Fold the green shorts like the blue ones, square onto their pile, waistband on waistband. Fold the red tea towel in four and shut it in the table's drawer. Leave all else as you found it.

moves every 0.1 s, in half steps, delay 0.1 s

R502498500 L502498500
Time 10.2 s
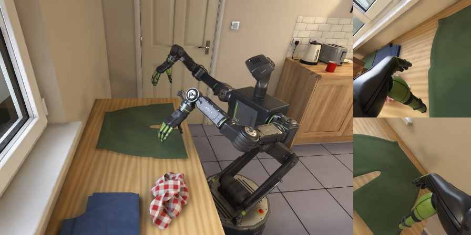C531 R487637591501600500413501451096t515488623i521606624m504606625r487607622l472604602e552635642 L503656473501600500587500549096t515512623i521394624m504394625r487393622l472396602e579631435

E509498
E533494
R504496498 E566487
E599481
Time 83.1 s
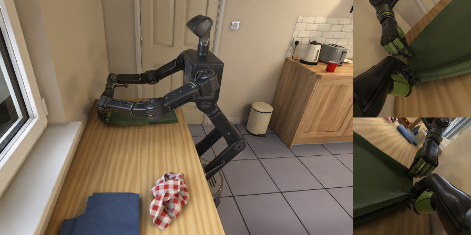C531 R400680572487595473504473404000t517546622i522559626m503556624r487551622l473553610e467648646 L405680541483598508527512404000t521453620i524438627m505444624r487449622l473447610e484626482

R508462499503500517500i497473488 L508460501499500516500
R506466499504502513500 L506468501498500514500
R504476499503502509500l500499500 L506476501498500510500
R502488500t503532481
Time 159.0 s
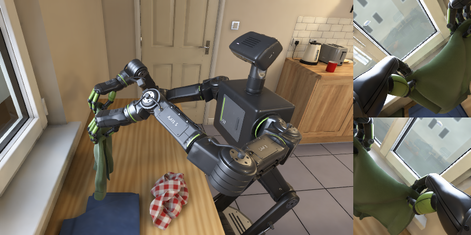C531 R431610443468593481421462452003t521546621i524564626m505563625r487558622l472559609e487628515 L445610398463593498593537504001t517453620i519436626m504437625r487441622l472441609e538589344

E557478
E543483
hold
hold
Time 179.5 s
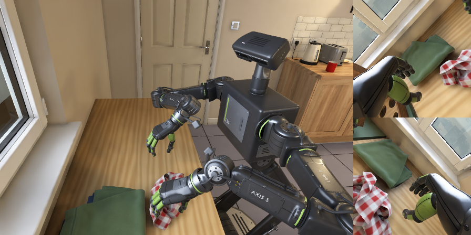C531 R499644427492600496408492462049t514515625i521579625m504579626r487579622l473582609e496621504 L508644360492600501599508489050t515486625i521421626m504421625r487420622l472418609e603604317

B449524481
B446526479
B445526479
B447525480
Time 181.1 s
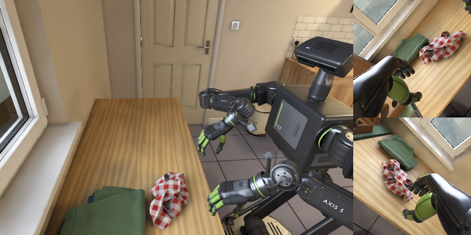C531 R545644428491600497404491473049t514515625i521579625m504579626r487579622l473582609e549621506 L546644361491600502597509478050t515486625i521421626m504421625r487420622l472418609e634604308

hold
hold
E497501
E485505
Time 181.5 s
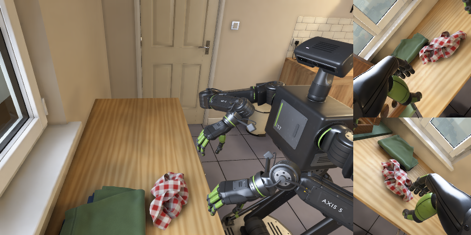C531 R544644428492600497404491473049t514515625i521579625m504579626r487579622l473582609e549621506 L545644361491600502597509478050t515486625i521421626m504421625r487420622l472418609e633604308

E469510
E463512
E472509
hold
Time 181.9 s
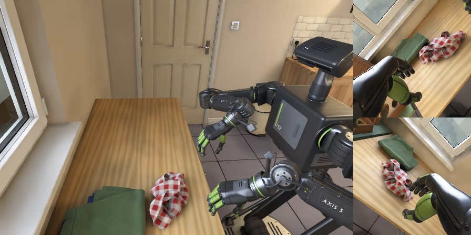C531 R544644428492600497404491473049t514515625i521579625m504579626r487579622l473582609e549621506 L546644361491600502597509478050t515486625i521421626m504421625r487420622l472418609e633604308

hold
hold
hold
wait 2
R502502501499500504500 L495500503500494500500l500501500
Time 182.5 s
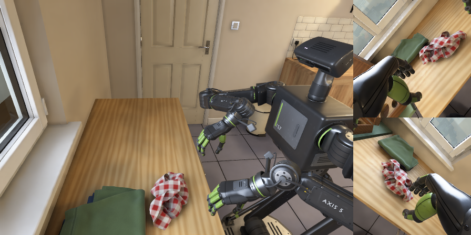C531 R544644428492600497404491473049t514515625i521579625m504579626r487579622l473582609e549621506 L546644361491600502597509478050t515486625i521421626m504421625r487420622l472418609e633604308

R503506497497502510500t501501500i500499500m500499500r500499500l500499500e496488499 L487500503500486500500t500499500r500501500
R502510494496502514500 L481504503501478498500
R500512494496502515500r500498500l500498500e500494494 L474504504501474498500t500498500i500501500m500501500
R502514492496502515500t500506499i500498500m500498499e498496493 L472506505499472498500t500499500
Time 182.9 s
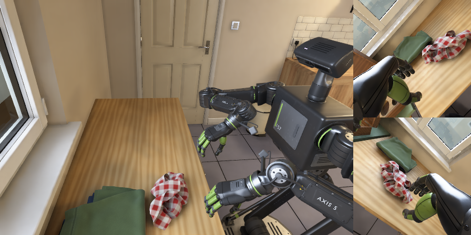C531 R544646427484599496405483474048t515515625i521578625m504578626r487579622l473581609e548620505 L542645361492600501599508490049t515485625i521421626m504421625r487421622l472419609e627605309

R502514492495504517500t500501500i499500500m500499500l500498500 L472506505499472498500t500499500r500501500l500501500
R502516492495504517500t500506499i500497500m500498499r500499500l500499500 L472506503501472498500
R503514490495502517500t500499500i499500500m501500500r500498500l500499500 L472504503501470498500i500501500m500501500
R503516490495502517500t500505500i500497500m500498500l500499500 L472506503499470498500
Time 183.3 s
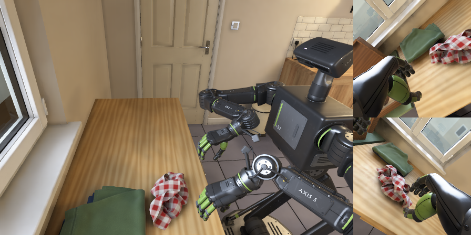C531 R543650424471595493407470477042t515520624i521576625m504577625r487577622l473579609e548621502 L535647361494600500599506512047t515484625i521422626m504422625r487421622l472419609e617606312

R502516492495504517500t500498500i500500501m500501500r500498500l500498500 L472506505499472498500t500499500i500501500r500501500l500501500
R502516492495504517500t500506500i500496500m500498500 L472506505501472498500
R500516492495502517500t500499500i500499500m500500501r500499500l500498500 L472506505501472498500t500499500i500501500m500501500
R498518493497504518500t500505500i500497499m500498500l500499500 L469510508500472500500
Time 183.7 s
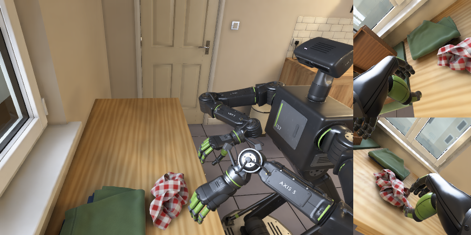C531 R543653422459591491412458480038t515522624i521574626m504576625r487575622l472577609e549624499 L529649361496600499594504534046t515484625i521423626m504423625r487422622l472420609e607607316

R493522494497506518500t500498500i500499500m500499500r500498500l500499500 L465516515500470500500t500499500i500501500r500501500e446500531
R489526493497506518500m500497499l500499500 L462520519501470498500
R485528494497506518500t500499500m500499500l500498500 L459522522501472498500l501501500
R485528494497506518500t500505500i500498500m500499500l500499500 L461524523501474498500
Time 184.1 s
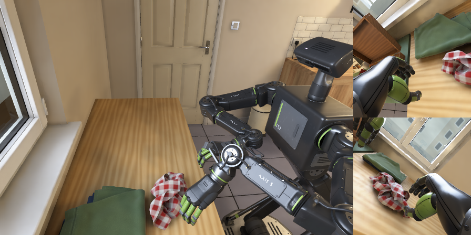C531 R540659420446584491418445485037t515521624i521573625m504574625r487573622l472576609e550628495 L520653364498600499584502554044t515483625i521424626m504424625r487423622l472420609e594608324

R487526494497506518500t500501500i500499500m500498500r500499500l500498500 L461522523500472500500m500501500
R487528494497506518500t500506499i500496499l500499500 L459524522500470500500l500501500
R485530494497508518500t500499500i500499500m500497500r500498500l500498500e516538488 L457524522500470500500t500499500i500501500r500501500
R485528494497508518500t500503500i500498500m500500499l500499500e520548493 L457524522501472498500
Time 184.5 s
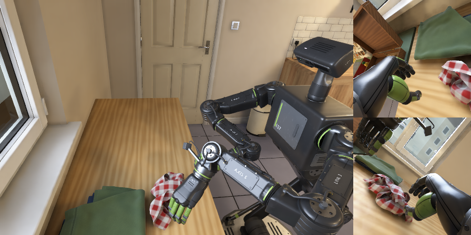C531 R536665418435575492425434490030t515525624i521570625m504572625r487572622l472574609e552634491 L511659369499600500570501571044t515483625i521424626m504424625r487423622l473422609e583611335

R487526494498506516500t500498500i500501500m500501500e522546495 L461522521501474498500
R491522495499504512500t500498500m500499500e518536496 L471516517500478500500
R495514497497504510500e513526497 L480510513499484502500
R498506499 L492504506
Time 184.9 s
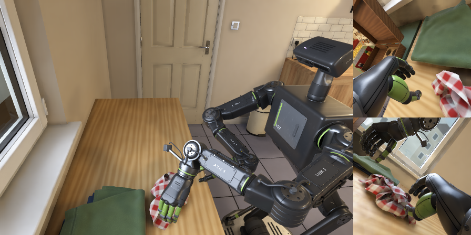C531 R533670416427568495432427494032t515524624i521570625m504571625r487571622l472573609e556642490 L503664372500600500556500583043t515482625i521425626m504424625r487424622l473422609e576613345

R500500500499500502500 L499500502500498500500
hold
L501496502
hold
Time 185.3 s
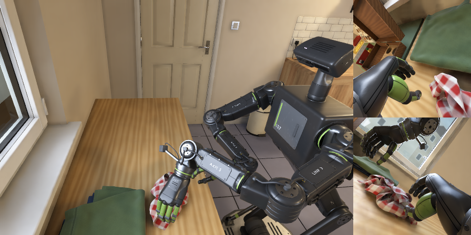C531 R532671416426567495433426495032t515523624i521571625m504570625r487571622l472573609e556642490 L502664373500600500554500584043t515482625i521425626m504424625r487424622l473422609e576614346

hold
R501498502
L502498501
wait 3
R493506502499492502500e503508521 L499510504500490500500t500497500i500503500m500501500r500502500l500502500
R485516502498482506500e506514539 L495524505500480500500t500490498i500506499m500503499r500504500l500504500
R481518503498480508500e504506540 L494530509500476500500t500493499i500504499m500502499
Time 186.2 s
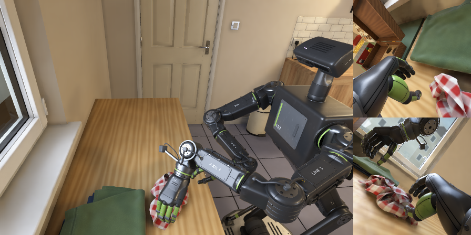C531 R531672416425566491434425492032t515523624i521571625m504570625r487571622l472573609e557644494 L502666373500600500550499587040t515481625i521426626m504425625r487425622l473423609e574615348

R481516503498480506500 L495530509499476502500t501484496i500509498m500505499r500503500l500503500
R481514501499488504500 L497530505499476502500t500499500i500501500m500500501l500502500
R480510497 L497530503500476500500t501490498i500506499m500503500
R481508495 L499526504500484500500t499508502i500496501m500501500
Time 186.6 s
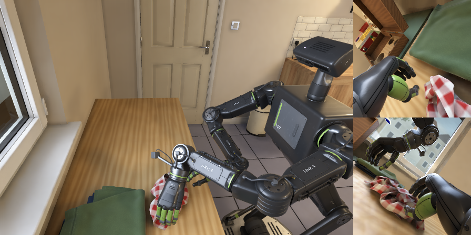C531 R526676416424563482439422486032t515523624i521571625m504570625r487571622l472573609e557643498 L500674374500600500533500594024t516470622i521433624m504428625r488428622l472427609e572619355

R482506497 L501522502500492500500i500497501m500501500
R490502499 L502514501t499509502
L502502501
hold
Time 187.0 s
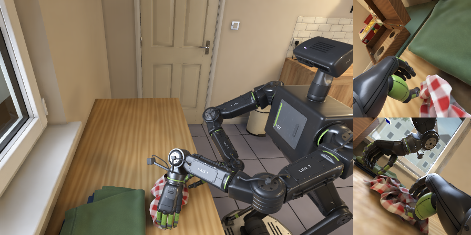C531 R523677415424563482439422486032t515523624i521571625m504570625r487571622l472573609e557643498 L500678374500600500527500596032t515476624i521430625m504429625r488429622l472427609e571621357

R502498501
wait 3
R502498501 L502498501
hold
hold
R496500499 L502512501
R490502497 L502524501
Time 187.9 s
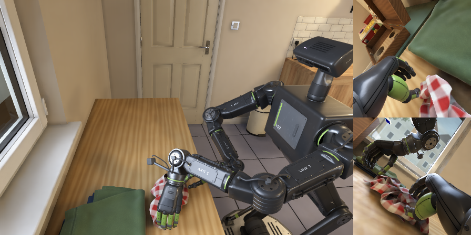C531 R523678415424563482439422486032t515523624i521571625m504570625r487571622l472573609e557644498 L500678374500600500527500596032t515476624i521430625m504429625r488429622l472427609e571622357

R486502496 L501530502
R486502498 L501528502
R488500499e495492497 L502524501
R488498499r500496500l500496500 L504522501
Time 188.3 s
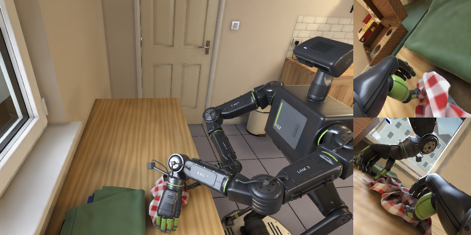C531 R520679414424563482439422486032t515523624i521571625m504570625r487571622l472573609e556643497 L500685374500600500527500596032t515476624i521430625m504429625r488429622l472427609e572625359

R488496499t500507499i500497500m500499500r500495500l500495500 L502520501502500501500
R488496499t501515497i500493499m500496499 L502516501
R494496500t503528491i500486497m500493498 L502508501502500499500
R501494502t504533486i500481494m500489497r500497500l500497500 Lt500499500r500504500l500503500
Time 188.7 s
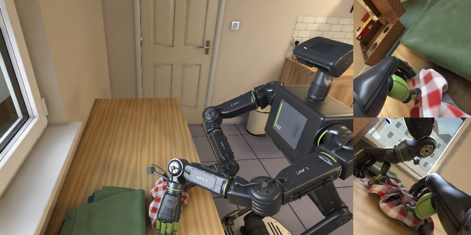C531 R517678413424563482439422486019t516533622i521566624m504568624r487566622l472569609e556642497 L500689374500600501527499596032t515476624i521430625m504429625r488429622l472427609e572627359

R504494501t503524489m500490497r500496500l500496500 L503504503t501490498i500505499m500502499r500506500l500506500
R504494501t501513494r500495500l500495500 L505504505t502480495i500510498m500505499
R506494502t501509497i499489497m500496500r500495500l500495500 L504504507t503469488i499517495m500508497
R506494502t501511495i499487496m500495499r500496500l500496500 Lt504467484i499520493m500510497r500502500l500502500
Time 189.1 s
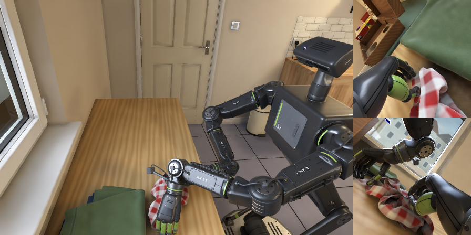C531 R517677414424563482439422486000t517549617i522560623m504560622r487562622l472564609e556642498 L500689374500600502527498596014t516463621i521436624m504432624r488434622l472432609e572627360

R508492502t502512495m500494499r500497500l500497500 L504500507t503477488i499516494m500509497r500503500l500503500
R508492502t502516492i499483494m500492498r500497500l501497500 Lt503481491m500506499r500504500l500503500
R506494502t503518491 L505500505t503481490i500517494m500505499r500504500l500504500
R506496502t503519489i498481492m501492497r500498500l500497500 L505500505t504480489i500518494m500506499r500504500l500504500
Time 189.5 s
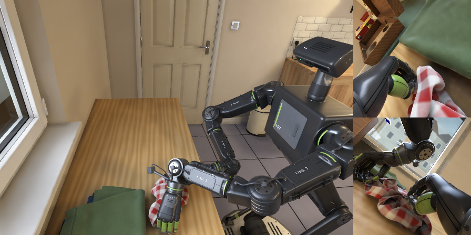C531 R518676414424563482439422486000t517549618i522560624m504558624r487558622l472560609e556642498 L500689375501600502527498596000t516453618i520439623m504440622r488438622l472436609e572627360

R506498502t503521488i498480492m501491497r500497500 Lt504479489i500520494m501507499r500504500l500504500e497494503
Rt504522487i498479491l500498500 L503502505i499520493
Rm501491496 L504502507t504477487i499521492m501507498r500503500l500503500
Ri500478491m501490496r500498500l500498500 Lt504476486i499522491m500508497r500503500l500503500
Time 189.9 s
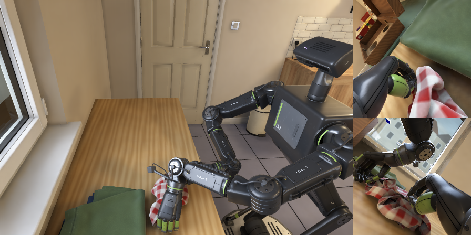C531 R519676414424563482439422486000t514549618i518560625m504557624r487555622l472557609e556642498 L500689376500600502527498596000t516453619i520439625m505442623r488442622l472440609e571626360

R502498501t506522487 L505502505i501523491
L505502505t505476486
Rt505523487i497481491m500489495r500499500l500499500 Lt505475486i502524491r500501500l500501500
Rm500488495r500499500l500498500 Lm500509496r500502500l500502500
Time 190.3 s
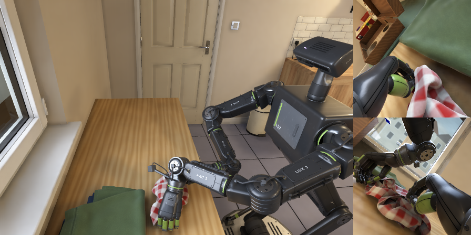C531 R519676414424563482439422486000t515551618i523553624m505557625r487553622l472555609e556642498 L501689377500600502527498596000t517452619i525441625m504442624r488445622l472443609e571626361

Ri496484493 L504502501500500500500
Rt505522487m501486494r500498500 Lt504475486i494522491m501510496r500502500l500502500
Rl500499500 Lt505476486
Rt506521487i497485493r500498500l500498500
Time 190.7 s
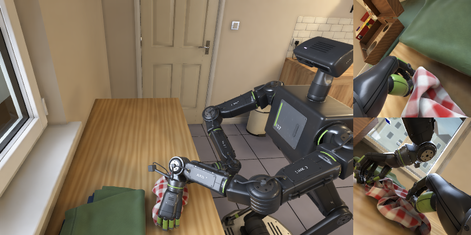C531 R519676414424563482439422486000t514554618i522550623m504558626r487552622l472553609e556642498 L500689377500600502527498596000t514449619i525444625m504442625r488447622l472445609e571626360

Rt506521486m501484492 L504504499t506475485i495522490m500512495r500502500l501502500
hold
Rt506522486r500499500 Lm501512495
Lt506475484i495523489l500501500
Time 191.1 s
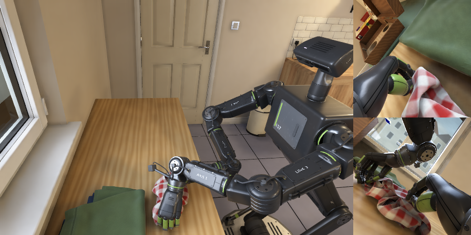C531 R519676414424563482439422486000t513554618i523549623m503559627r487550622l472552609e556642498 L500689377500600502527498596000t514449619i524444626m503442625r488449622l473447609e571626360

Lm502513494
Lr500501500
hold
R502498501
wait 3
R503492505501494498500 L505496495500502500500
R506484510503490497500 L508486492498504499500
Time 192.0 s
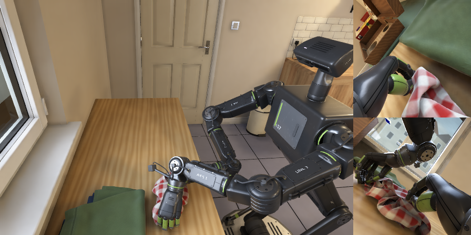C531 R519676414425563482439422486000t513554618i523549623m503559627r487549622l472552609e556641499 L501689377500600502528498596000t514449619i524444626m504442625r488450622l472447609e572626360

R507476514504486493500 L509474488498506499500
R507472519503482490500e488460546 L510462486498508499500
R509468521503480490500e488454553 L512456485499510502500t507475484
R509470521503480488500e492456552 L512458485498510501500
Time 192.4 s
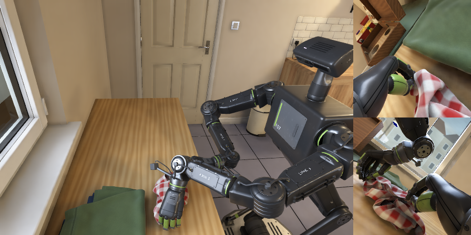C531 R521671417431568475436426476000t513554618i523549623m503559627r487549622l472552609e553633509 L502683374500600500533500594000t513448619i524446625m504443626r488450622l472447609e574623353

R503472519505482489500e495458548 L514460487498514501500
R497472518507482489500e496454545 L517462490498518501500
R495472517507484487500 L519462491498520501500
R495474517507484487500 L519462493496520501500
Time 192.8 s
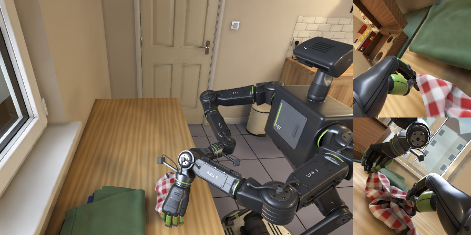C531 R521666421441575469435434464000t513554618i523549623m503559627r487549622l472552609e553624519 L505675371499600499544502590000t513448619i524446625m504443626r488450622l472447609e577619345

R494474515507484489500 L517462492495520503500
R493474517509484490500 L517460490497520503500
R495474517509484488500 L519460491498520501500
R496474515507484487500 L519462491498520501500i496520490e521472468
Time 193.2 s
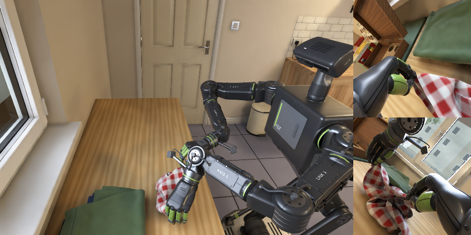C531 R520661424452581468434442452000t513555618i523549623m503559627r487549622l472552609e554613527 L509667369497600496557505582000t513448619i524446625m504442626r488450622l472447609e581615338

R494474515507484487500 L517462490497520503500e520476472
R493474517507484489500 L517464490495520503500e522482473
R496478514506486491500 L516470494498516501500i498521490
R499484510504490493500 L512478495498512499500
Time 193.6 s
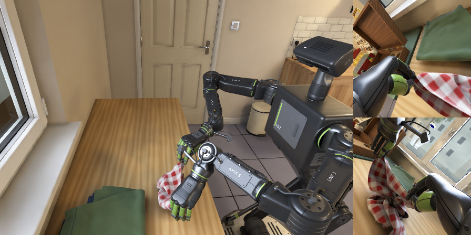C531 R519656428463587467436450441000t513555618i523549623m503559627r487549622l472552609e556603532 L512659367494600494569508572000t512448619i521446625m504442626r488450622l472447609e586610332

L507486498
R499496502 Ll500501500
hold
hold
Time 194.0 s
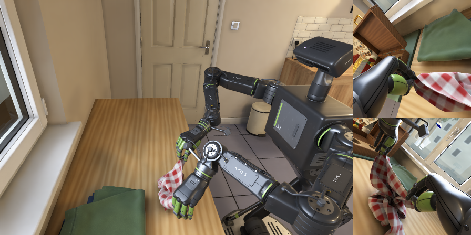C531 R519655429466588467437453439000t513555618i523549623m503559627r487549622l472552609e556601533 L513657367494600494572508569000t512448619i521446625m504442626r488450622l472448609e587609331

hold
hold
R500488506502494499500 L503488505499504502500
R498478514502486499500 L506476508499510504500
R494468521504482499500 L509464513499514504500
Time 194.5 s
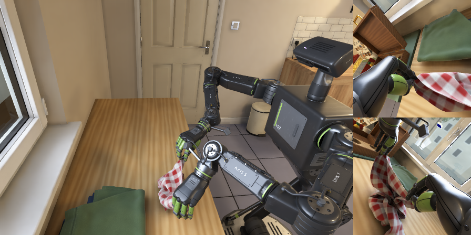C531 R518653429468589467439454436000t513555618i523549623m503559627r487549622l472552609e557598535 L513656367493600494573509568000t512448619i521446625m504442626r488450622l472448609e587609330

R493462525505476497500e519432513 L512456516497516505500
R493456525505474497500e522418510 L512452518497518505500
R493454525505474497500 L512454518497520503500
R494456523505474497500 L512454516497520503500
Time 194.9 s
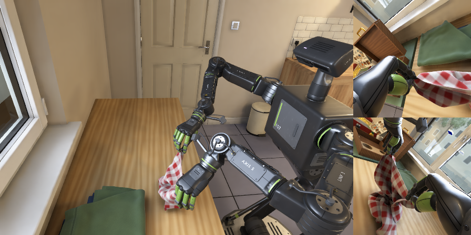C531 R517645435475590465450457424000t513555618i523549623m503559627r487549622l472552609e562582538 L515646371489599493581513558000t512448619i521446625m504442626r488450622l472448609e589605328

R492456523505474497500 L510456515498518506500
R491454525505474497500 L510454515498518506500
R491454525505474497500e521434468 L512454516497518503500
R493456525507474498500e515466483 L512454516497518503500e508476494
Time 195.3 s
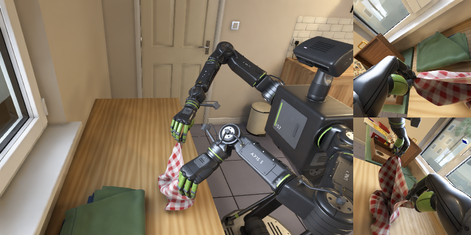C531 R515636440484592464466460415000t513555618i523549623m503559627r487549622l472552609e568564532 L517637374485599493587517545000t512448619i521446625m504442626r488450622l472448609e591601326

R495460528507474496500e508482492 L512452518497520505500
R495456526505476495500e503490495 L510452517497518505500
R494454521505480497500e502496501 L509452515498514506500
R495450519502484499500e502504507 L507448512498512506500
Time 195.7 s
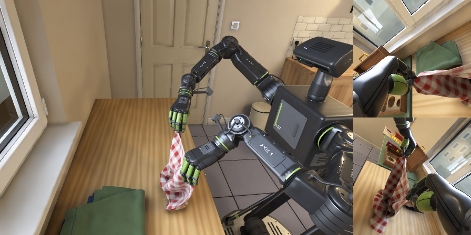C531 R513627445493594466481465408000t513555618i523549623m503559627r487549622l472552609e570561532 L519627378480598493592521532000t512448619i521446625m504442626r488450622l472448609e593596325

R495446517500486500500e501510513 L508446510498512506500
R496446515498488501500e499512512 L506446510498510506500
R496446515498488499500e498510508 L506446510500510506500
R495448517498488499500e494514507 L505448512500510506500
